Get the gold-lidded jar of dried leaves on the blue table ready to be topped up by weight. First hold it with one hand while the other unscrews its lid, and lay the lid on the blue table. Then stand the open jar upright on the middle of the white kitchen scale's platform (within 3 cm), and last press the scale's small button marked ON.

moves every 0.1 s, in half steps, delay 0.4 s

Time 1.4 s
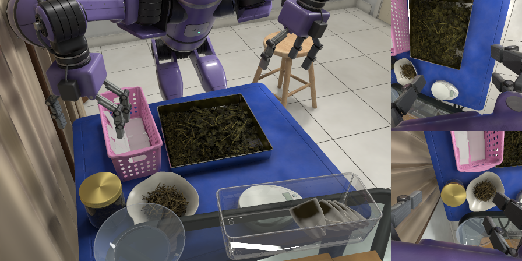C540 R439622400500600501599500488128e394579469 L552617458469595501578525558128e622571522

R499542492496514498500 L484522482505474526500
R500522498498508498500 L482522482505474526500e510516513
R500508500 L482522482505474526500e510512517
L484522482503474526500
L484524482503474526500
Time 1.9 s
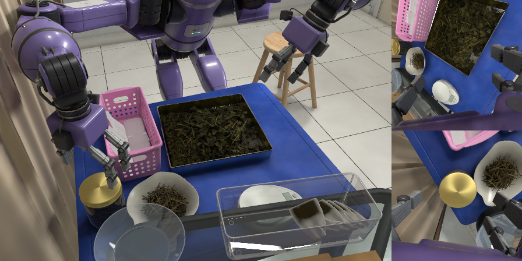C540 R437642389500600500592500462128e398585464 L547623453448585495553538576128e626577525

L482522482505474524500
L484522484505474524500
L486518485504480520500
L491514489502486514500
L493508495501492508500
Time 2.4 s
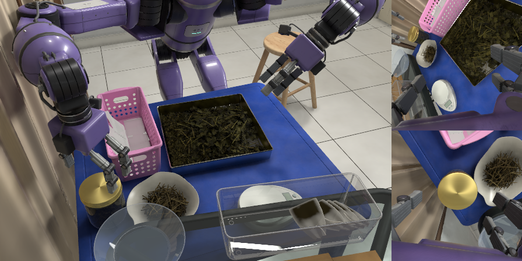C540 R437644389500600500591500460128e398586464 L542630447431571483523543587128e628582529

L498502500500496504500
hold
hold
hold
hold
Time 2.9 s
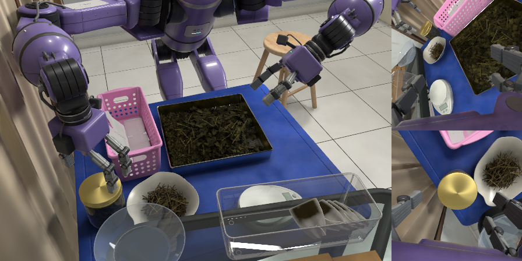C540 R437644389500600500592500460128e398586464 L539633444425562475504542591128e630585531

hold
hold
hold
hold
hold
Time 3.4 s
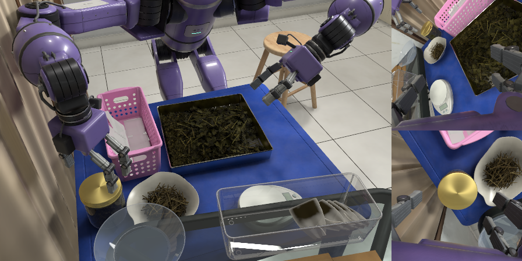C540 R437644389500600500592500460128e398586464 L539633445425561474503542591128e630585531

hold
hold
hold
hold
hold
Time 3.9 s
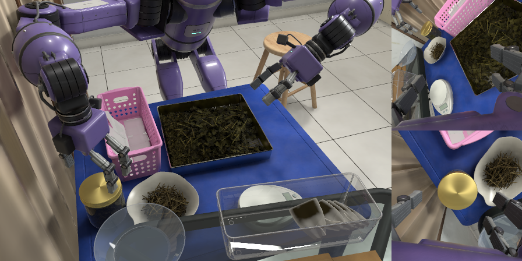C540 R437644389500600500592500460128e398586464 L539633445425561474503542591128e630585531

hold
hold
hold
hold
hold
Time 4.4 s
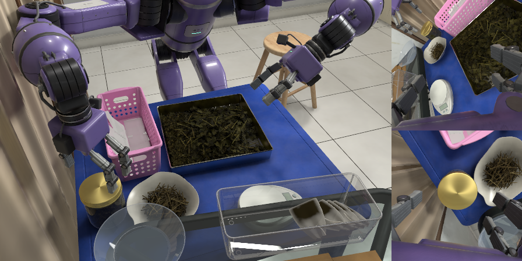C540 R437644389500600500592500460128e398586464 L539633445425561474503542591128e630585531

R500502500500500500497
R500512500
R498524500500500500491
R498540500
R498552500500500500497
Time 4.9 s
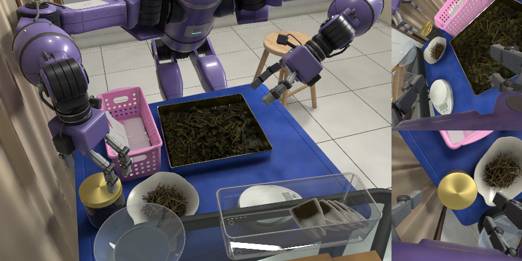C540 R437644389500600500592500460128e398586464 L539633445425561474503542591128e630585531

R500546500
R500532500
R500514500
L500500500
hold
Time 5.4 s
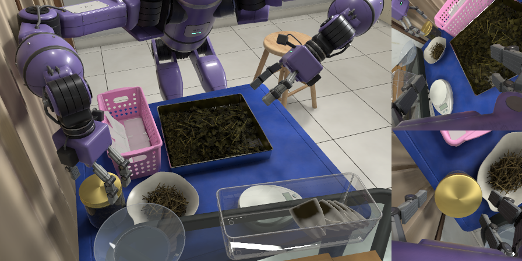C540 R437653389500600500592500460115e397588464 L539633445425561474503542591128e630585531

R500500500500500500460
R500500500500500500460
R500500500500500500460
hold
hold
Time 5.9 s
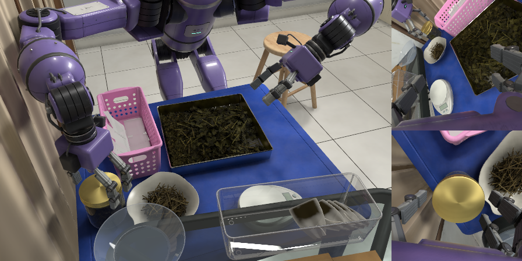C540 R437656389500600500592500460115e397590464 L539633444425561474503542591128e630585531

R500500500500500500460
R500500500500500500490
R500500500500500500490
R500500500500500500490
hold
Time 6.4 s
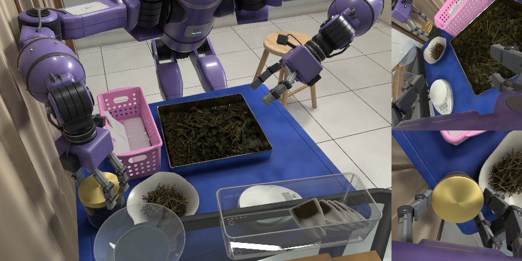C540 R437656389500600500592500460094e397590464 L539633444425561474503542591128e630585531

hold
hold
hold
hold
hold
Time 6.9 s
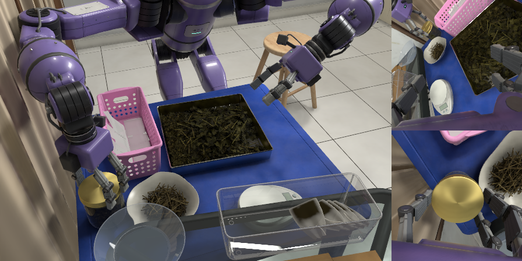C540 R437656389500600500592500460093e397590464 L539633444425561474503542591128e630585531

R500488500 L498506496500496504500
R500474500e502486500 L493512491501492508500
R500450500e502478502 L486518485502486516500
R502432500500502500500 L480524480504480520500
R516418502500514500500 L477530476504476522500
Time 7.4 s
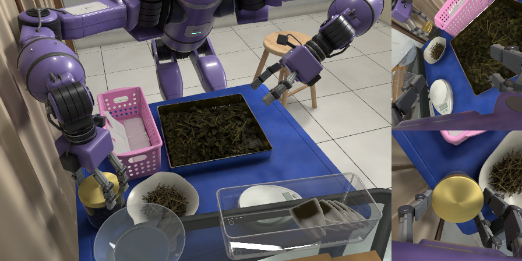C540 R437656389500600500592500460093e397590464 L539633444425561474503542591128e630585531

R538418502500528500500 L477530476505474524500
R568446500500538502500 L479530476505474526500
R593480502500542502500 L479528474503474526500
R605500502500542500500e553496466 L477530472503476524500e501554490
R607504504502542498500e555494468 L477526472505476524500e496560486
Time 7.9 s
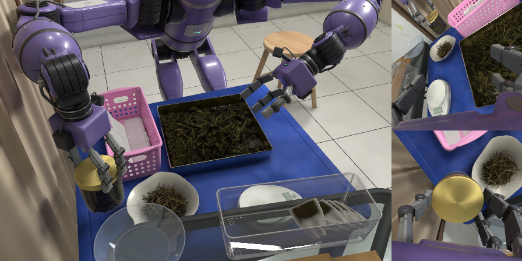C540 R439639390501600500588499453093e398585464 L534640439421549463481538591128e630590530

R607504506500544498500e559498469 L477522472505474524500e494552485
R606504508500544500500e559500471 L477520470503474524500
R602504515500542500500e558496475 L474518469503474526500
R601502523500542498500 L474516467505474526500
R599502537500544498500 L472510467505474524500
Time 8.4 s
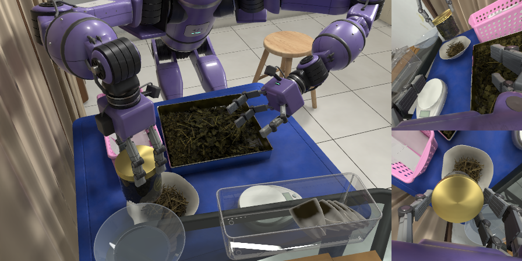C540 R465635390500600500562500422093e411583456 L528647432423533446452526584128e630602526

R592502546500542498500 L472510465504476522500
R578500546500538500500 L469506459504478520500
R563498541500532500500 L463506454502482516500
R544498531500522498500e520492496 L453502443501490510500
R527500521502514498500e510494499 L449500437
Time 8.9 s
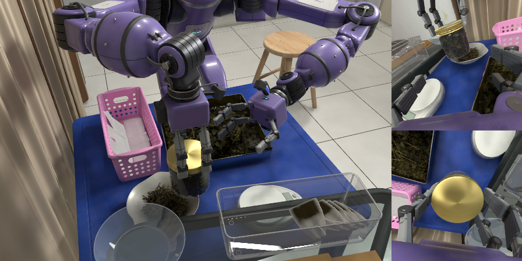C540 R494636397500600500525500403093e426582449 L520651423432519429429509570128e625614519

R511500511e506496499 L458498448
L472498467
R500498500 L488498485
L495500494
hold
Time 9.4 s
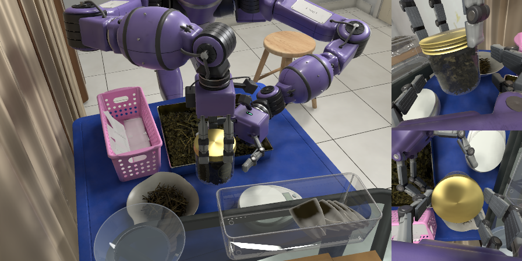C540 R507636406500600500502500400093e433581447 L509652408438513423422500563128e615621504

hold
L502498502500500500460
L502500500500500500460
L500500500500500500460
L498500500500500500460
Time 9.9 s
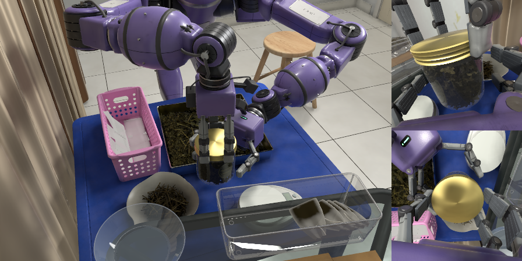C540 R507636406500600500502500400093e434581447 L506652405438514423422500563128e610621500

L500500500500500500460
L500500500500500500460
L500500500500500500490
L500500500500500500490
R500498500500496500500 L500500500500500500490
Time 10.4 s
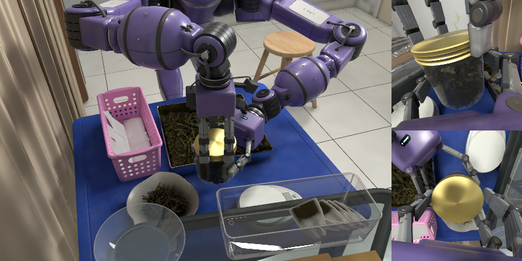C540 R507636406500600500502500400093e434581447 L506652405438514423422500562094e611621500

R500498500500470500500
R500498500500438500500
R496498502500404500500
R496498502498386500500e498506498
R498498500498384500500
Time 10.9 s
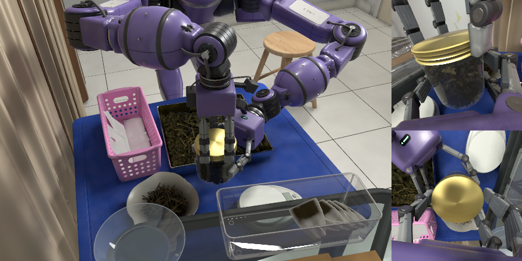C540 R507636406500600500505500400093e434581447 L507652405440513421421500561094e611621500

R500498500500392502500e502502500 L500500500
R500498498500394502500
R500498500498394500500
R500500500498396500500e498502500
R500500498500396500500
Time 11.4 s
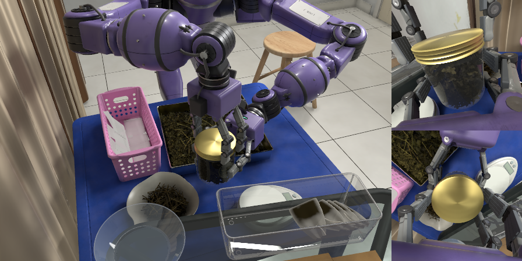C540 R507636406501600500581500441093e433583447 L507652405438513423422500562093e611622500

R500498498500394500500
R500498500498394500500e502506498
R500498500498394500500
R500498500498394500500e500500500
R500498498498396500500
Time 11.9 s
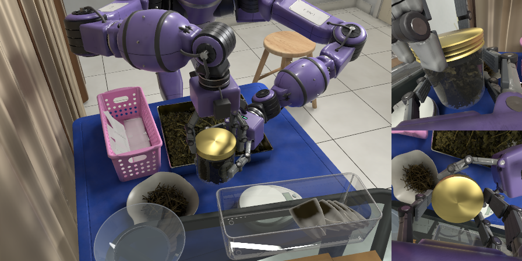C540 R507636405501600501593499537093e434585446 L506652405438513422422500562093e611622500

R500498500498396500500
R502500500498394500500e500502500
R502498500498394500500
R500496500498396500500
R500498500498396500500
